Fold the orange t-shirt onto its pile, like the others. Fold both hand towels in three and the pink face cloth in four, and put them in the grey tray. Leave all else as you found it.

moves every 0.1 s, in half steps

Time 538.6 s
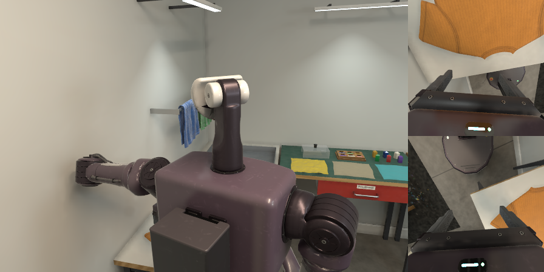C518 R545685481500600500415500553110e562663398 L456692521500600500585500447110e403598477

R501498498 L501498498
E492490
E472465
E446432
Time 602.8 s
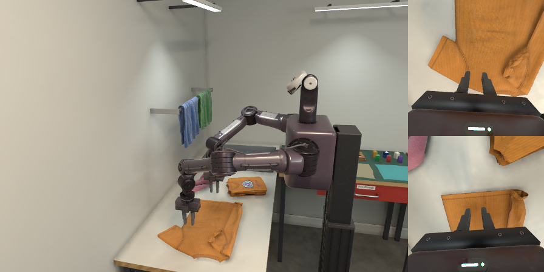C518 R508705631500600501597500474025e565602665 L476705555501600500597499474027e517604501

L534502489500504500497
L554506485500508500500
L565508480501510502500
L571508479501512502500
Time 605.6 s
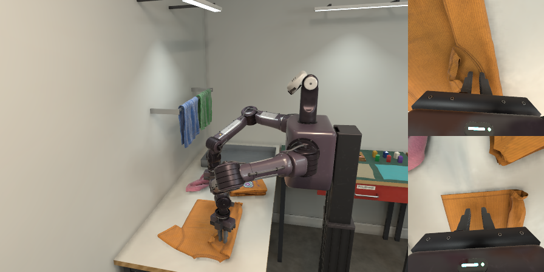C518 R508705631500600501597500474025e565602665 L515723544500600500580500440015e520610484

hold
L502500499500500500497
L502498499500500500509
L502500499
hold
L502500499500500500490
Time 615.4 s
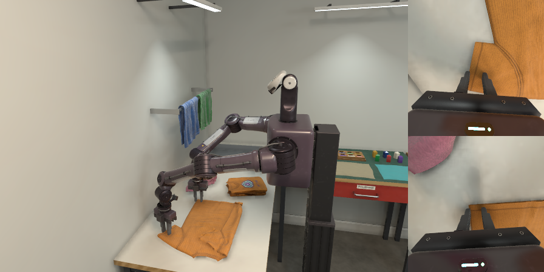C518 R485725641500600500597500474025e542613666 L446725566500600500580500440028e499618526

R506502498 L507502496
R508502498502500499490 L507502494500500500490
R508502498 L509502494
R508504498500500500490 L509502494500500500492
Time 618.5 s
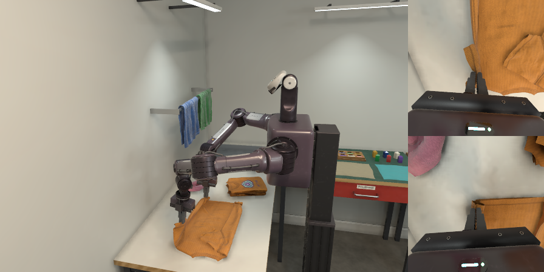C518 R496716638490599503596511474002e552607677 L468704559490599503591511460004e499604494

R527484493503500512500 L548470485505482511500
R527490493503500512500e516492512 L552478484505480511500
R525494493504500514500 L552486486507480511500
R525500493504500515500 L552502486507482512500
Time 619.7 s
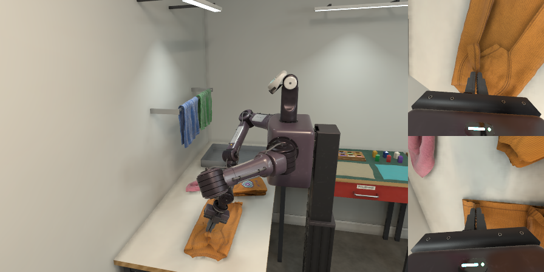C518 R511718634457589512586545477002e565613686 L499713550460591511592540502003e506614478

R517516495502500514500e522524506 L539540490509488512500
R514514498503500512500e517518508 L531532492509490510500
R510510499502500508500e511514503 L523522494506492507500
R506504498e507508502 L511510495503496503500
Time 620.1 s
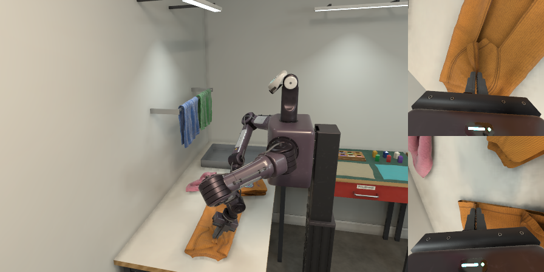C518 R514721633450585514582552478002e569617688 L506720548453587512588546512003e507620477

R503502497501498502500
hold
hold
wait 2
L502500501
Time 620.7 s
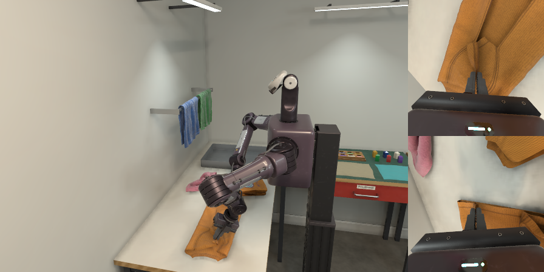C518 R514722633449585513582553479002e570618688 L506721547453587513588546512003e507620477

L501502502
hold
hold
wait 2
R504498499 L502498499
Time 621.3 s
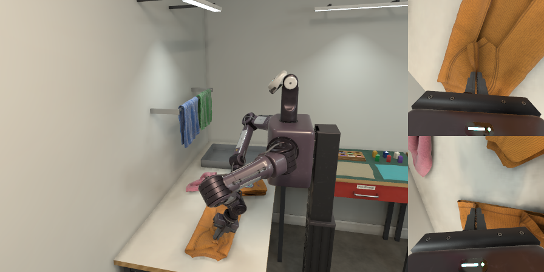C518 R514722633449585513582553479002e570618688 L506721548453587513588546512003e507620477

R510498497e511510501 L504498499
R514498498500502500500e516512506
R516498498e516512504 L506498498499500498500
R517498495 L506498498
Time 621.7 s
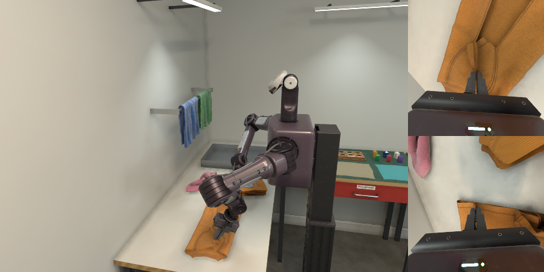C518 R517722633449585514582553478002e573620689 L507721548453588512588545512003e507620477

R517498495 L505498497499500498500
R514498496
R510498497 L504498499
hold
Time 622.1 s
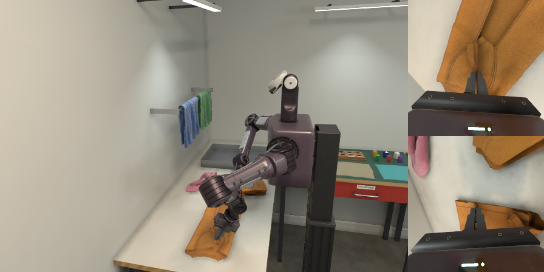C518 R519721632449585514582553478002e574620689 L508721547454588512589545512003e507620477

R504500499
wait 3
R502498499500500500518 L502500499500500500518
hold
hold
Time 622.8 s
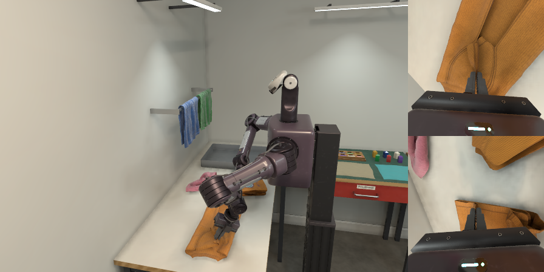C518 R519721632449585514582553478003e574620689 L508721548454588512589545512008e507620477

hold
hold
hold
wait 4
R507498496498500494500 L512498499498500494500
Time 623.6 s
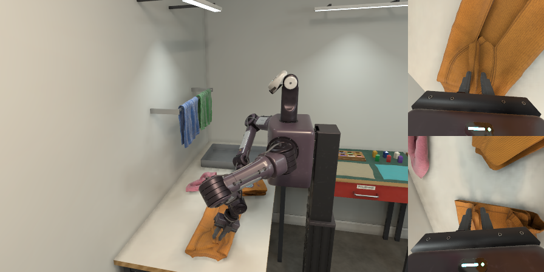C518 R519721632449585514582553478020e574620689 L508721548454588512589545512021e507620477

R515496494497500488503 L523496500496500486504
R521490492495498481500 L527492501495500481500
R525486493493498473505 L523486500494500477500
R524482498492500471500 L506474500493498475500
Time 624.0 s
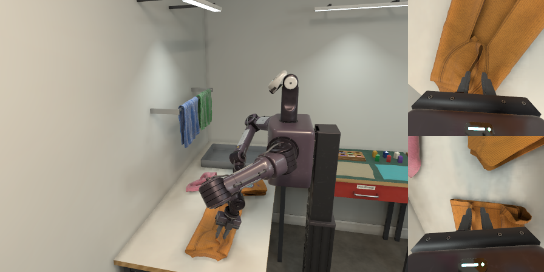C518 R523720631462592510589539477022e574620689 L512719548467594509594532510025e507621478

R519480501493500473504 L490464501493496473495
R514476507493500473500 L473460501492496471500
R513472511495502474500 L461458502493496473492e491460505
R509470512496504476500 L452472505494498479500
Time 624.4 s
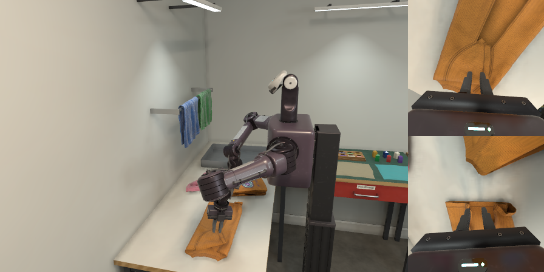C518 R527714632481598505595519475026e572616689 L507711548487599503598513512017e505614478

R505470511494508479500 L444492507495498483500
R505470509495510481500 L439508506498498484500
R505474509496508485500 L440518508499500488496
R503482505497506488500 L454520506498500494500
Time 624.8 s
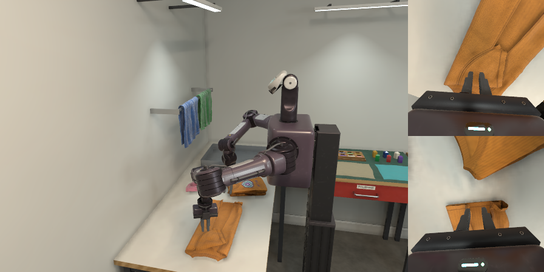C518 R527708634496600501595504468026e571613689 L493712550499600501599501513013e504613482

R503486503498506492500 L470516504499500498500
L485508500
hold
L502498499
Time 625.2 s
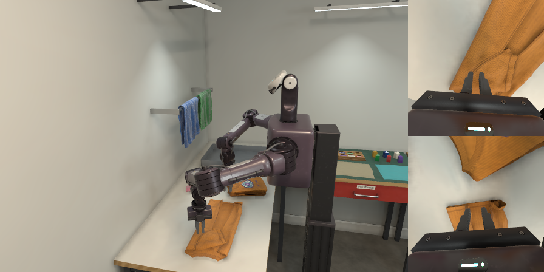C518 R528707635500600500594501466026e570612689 L489714550500600500599500513013e503614484

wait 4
R502500499
hold
hold
hold
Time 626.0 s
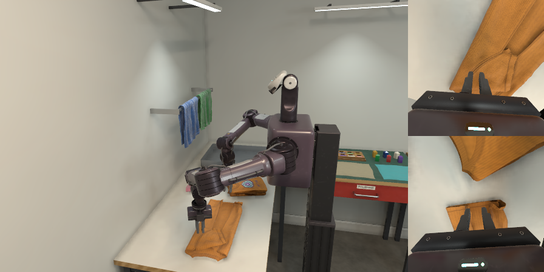C518 R527707635499600500594501466026e570612689 L489714551500600500599500513013e503614484

B498497502
B493488507
B487476513
L507496504498500501500 B481464520
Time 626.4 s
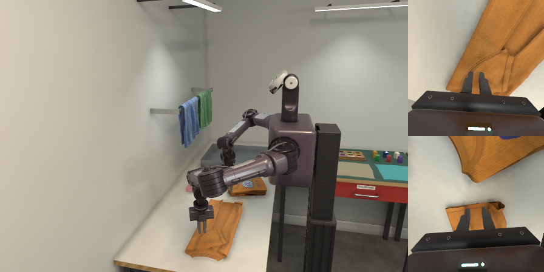C518 R528707636500600501595500467026e572612692 L491715551500600501599499514013e509614486

B477455524
R506500507498500500500 B474450528
R500500502 B473448529
B473449529
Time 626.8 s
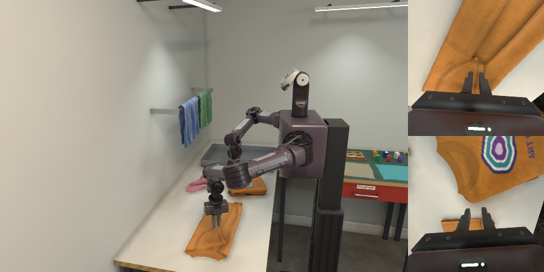C518 R540707650499600500597501476026e577612707 L511714562500600500597500523013e531614498

B476453526
B480461522
B485471516
B491483510
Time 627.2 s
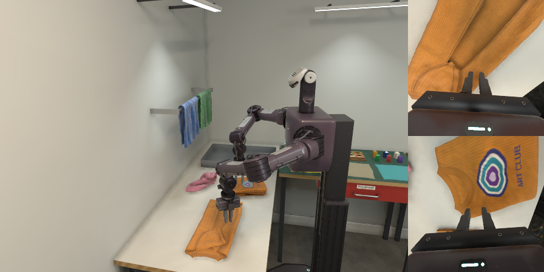C518 R548707661499600500598500483026e580612720 L524714571500600500596500529013e549615508

hold
hold
hold
hold
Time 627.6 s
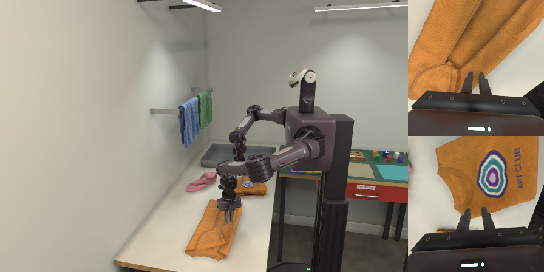C518 R547707660500600500599500483026e580612721 L525714570500600500595500530013e550615508

hold
hold
hold
hold
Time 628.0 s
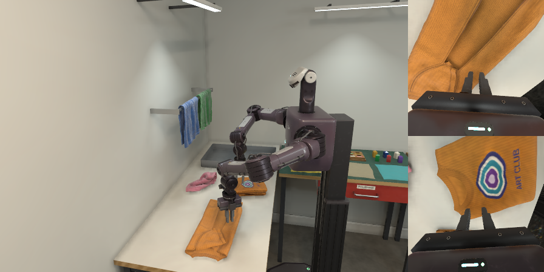C518 R548707661500600500599500483026e581612721 L525714571500600500595500530013e550614508

hold
hold
R504498498500496500500 L493494509500506500500
R504498496500490502500 L482490520500516500503
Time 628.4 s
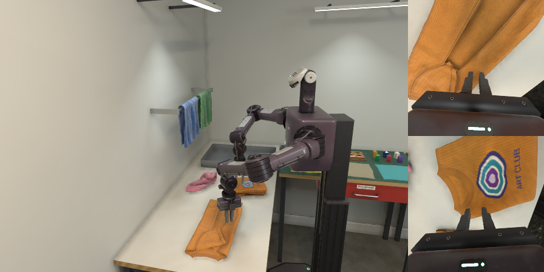C518 R548707660500600500599500484026e581612721 L524714571500600500596500528013e550614509

R503500494502484502500 L470488529500524500500
R505500490502482502500 L463486537500530500504
R503498488502480504500 L459486540500532500500
R503498488502480504500 L459486540500532502505
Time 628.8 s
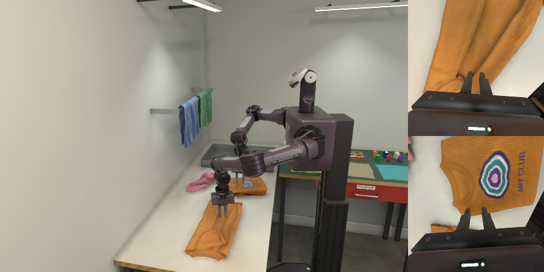C518 R548707658498600501600502498026e579612720 L516711579501600500600499507017e545613518

R505498488502480502500 L463486539500532502500
R505500488502478502500 L465488539500532500500
R503500486502478504500 L467490537500532500500
R503500486502480504503 L469490537500532502503
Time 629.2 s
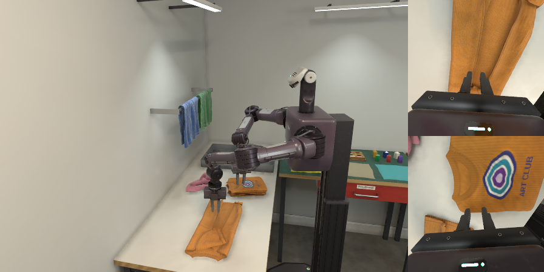C518 R549707656495600502599504514026e577613718 L508709588500600499598499482018e541611529

R503498484502480502500 L473492536502532502500
R503498484500480502500 L475492534502532500500
R501498484500480504500 L479492534500532500500
R501500484502480504500 L483494536500532502503e492488553
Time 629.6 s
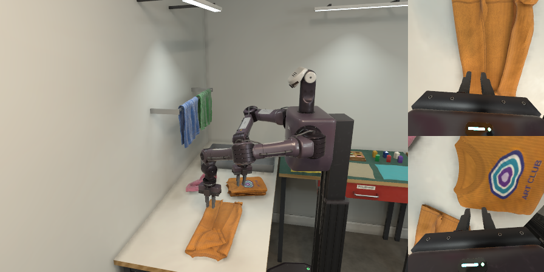C518 R549707653493600502595506530029e575613716 L501707596500600500591500458021e539609539

R501500484502480502500 L489496533500532502500
R499500484502480502500 L491494531500532500500
R499498482502480502500 L496496530500532500500
R499498482502480504500e485496485 L502498528500532500500
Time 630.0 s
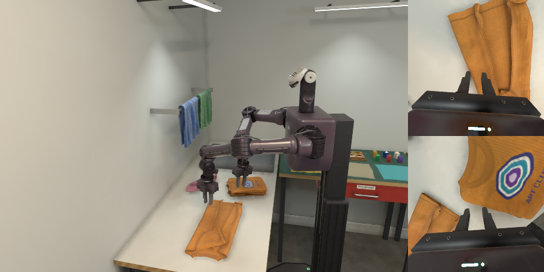C518 R548707649491600503589507544029e572613714 L499707604500600500578500437024e539607549

R499500482502478504500e485496483 L506500528500532500500
R498500480504476502503e480498482 L508498527502532502503
R496500480504476502500e480498480 L510500527502532502500
R496502478504476502500 L510502527500532500504
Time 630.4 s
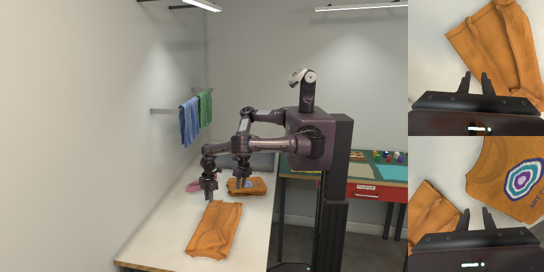C518 R547708646489599503581507558029e568612710 L500707609500600500562500422024e539606554

R494504478504476504500 L510502529500532500500
R496504478504476504500 L510504529500532500500
R498506476506476501500 L512506527500532500500
R496506476506476501500 L512506527500532500500
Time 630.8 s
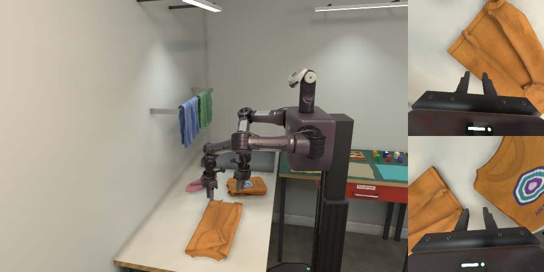C518 R546709641486599505567506574032e563613705 L502708617500600500538500407028e540606561

R494506474504476502500 L512508527500532500500
R494506474504476504500 L512508529502532500503
R494508474504476504500 L512510529500532500500
R494508472504478502500 L510510527500532502504
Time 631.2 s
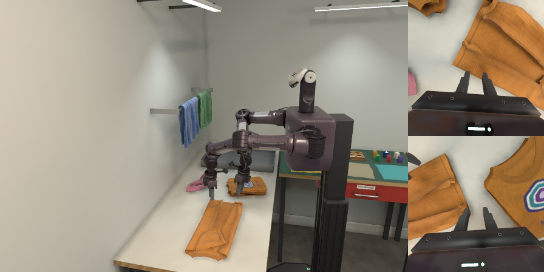C518 R544711635484599505552504585032e560614699 L504710624501600500513500401028e542607568

R494510472504478502500 L512512529502532502500
R494510472504476502500 L512512527500532500500e513522535
R492510471504476502500 L512514529500532500500e515532535
R492510473504476504503 L512514529500530500500e517528535
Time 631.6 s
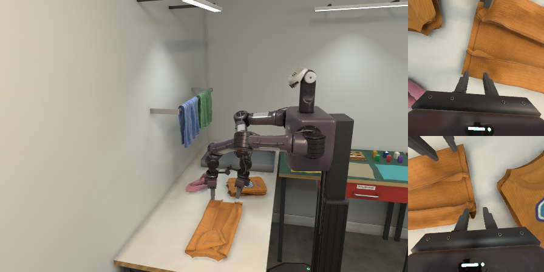C518 R542713629482598505536502593032e556615692 L506714631500600500488500401032e544611575

R494508478504482502500 L512512521500524500500e515522531
R497504484502488502500 L509508515500518500500e514518521
R499500488 L504502506502510502500e505510510
R501498494500498500500 L504500500
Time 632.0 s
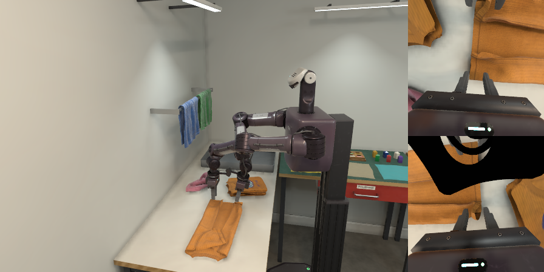C518 R541715626480598505526500597035e555615689 L508716635500600500474500403032e546614579

hold
L504500496
hold
hold
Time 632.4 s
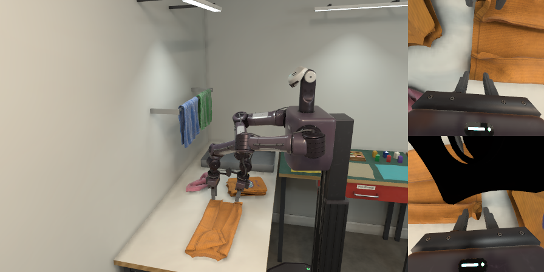C518 R541715626480598505526500597035e555615689 L508716635500600500474500403032e546614579

hold
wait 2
L503498494
hold
hold
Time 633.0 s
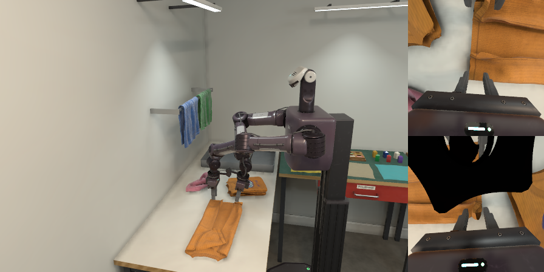C518 R541715626480598505526500597035e555615689 L508716634500600500474500403032e546614578

hold
R502506496 L504504496500500500503
R503514494 L501512494
R503524492 L501522494
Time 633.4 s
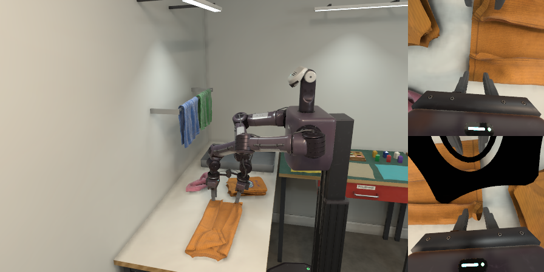C518 R541717625480598505526500597035e554616688 L508718634500600500474500403033e546615578

R501530492 L501528492
R501528494502498500500 L501524492498500500500e511530511
R503518494 L501514494e509526511
R504508496 L504506496
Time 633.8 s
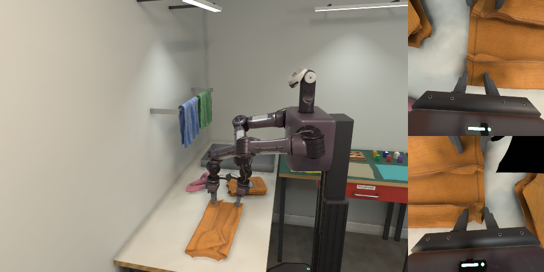C518 R541723624480598506525499597035e554620685 L507723633500600499474499403035e547620580

hold
hold
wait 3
R502500498 L504500498
R502502498 L504502498
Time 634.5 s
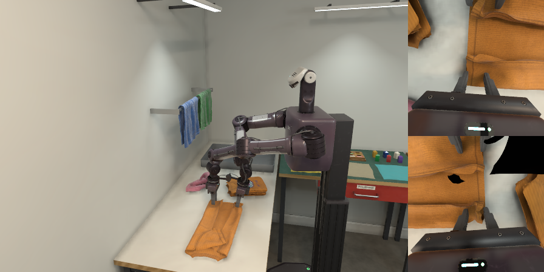C518 R541723624480598506525500597035e554620685 L507723633500600499474499403035e547620580

R502502498 L502502498
R502502498
L504500498
R502502498 L504502496
